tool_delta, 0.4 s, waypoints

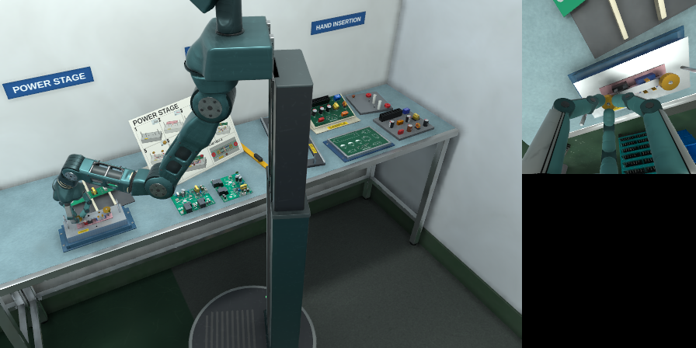R -631 1057 1103, 0 100 1, 91 0 -42, 15, tips 0 -15 151, 12 7 151, -15 9 152. Base. Camera 1145, 0 62 78, 100 1 0

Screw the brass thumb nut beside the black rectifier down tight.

R500500501500500572485t500502499i496497498m506496497 B500500500
